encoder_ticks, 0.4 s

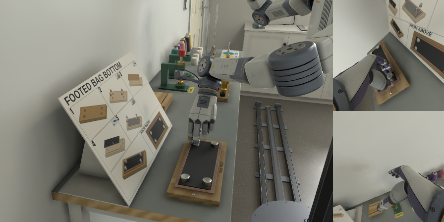R joints 39 64 4 116 -113 84 -91, 544 -362 459, 49 66 -57, 75 -65 -11, 96, tips 15 -12 123, 21 106 124, 4 106 125, -13 107 122, -28 104 102. L joints 69 36 -95 97 47 -104 140, 527 240 43, 0 0 -100, -26 -97 0, 18, tips 15 -30 124, 24 -63 126, 6 -63 125, -10 -40 66, -21 -39 60. Torso joints 782. Base. Camera 576 1036 515, 5 -90 -43, -100 -6 2
2491,2772,2090,3373,762,3002,1013,96,15,-12,123,21,106,124,4,106,125,-13,107,122,-28,104,102,2832,2463,963,3156,2578,869,3637,18,15,-30,124,24,-63,126,6,-63,125,-10,-40,66,-21,-39,60,782,0,0,2048

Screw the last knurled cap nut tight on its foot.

2494,2771,2087,3372,762,3002,1013,96,15,-12,123,21,106,124,4,106,125,-13,107,122,-28,104,102,2895,2616,837,3314,2392,1209,3247,0,16,-47,118,23,-57,123,6,-53,121,-10,-40,61,-20,-40,54,781,0,0,2048
